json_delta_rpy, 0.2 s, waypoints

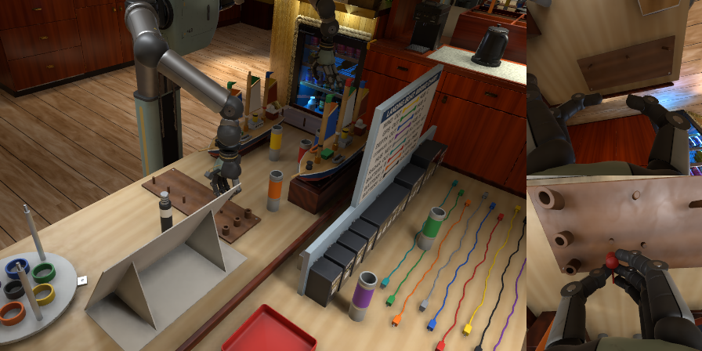R 586 -424 891, -1 -1 -100, -99 10 1, 0, tips 0 -11 145, 23 11 147, 0 6 146, -23 5 147. L 582 291 1070, 0 0 -100, -91 43 0, 32, tips 0 26 129, 23 -103 129, 0 -24 131, -23 -103 129. Base. Camera 1187 -1313 1726, -38 72 -57, 86 51 7

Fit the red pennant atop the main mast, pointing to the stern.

{"right": {"position": {"x": -5.6, "y": 38.6, "z": 26.5}, "rotation": {"roll": 0.1, "pitch": 0.2, "yaw": -0.1}, "thumb": {"thumb_x": 0.0, "thumb_y": 5.0, "thumb_z": -1.9}, "index": {"index_x": 0.0, "index_y": -4.4, "index_z": -1.5}, "middle": {"middle_x": 0.0, "middle_y": -2.9, "middle_z": -1.1}, "ring": {"ring_x": 0.0, "ring_y": -2.1, "ring_z": -0.9}}, "left": {"position": {"x": -0.3, "y": 0.4, "z": 0.1}, "rotation": {"roll": 0.0, "pitch": -0.1, "yaw": 0.0}, "thumb": {"thumb_x": 0.0, "thumb_y": 0.3, "thumb_z": 0.3}, "middle": {"middle_x": 0.0, "middle_y": 0.1, "middle_z": -0.1}, "ring": {"ring_x": 0.0, "ring_y": -0.1, "ring_z": 0.2}}, "base": {"forward": -0.2, "left": -0.1, "turn_left": 0.0}}
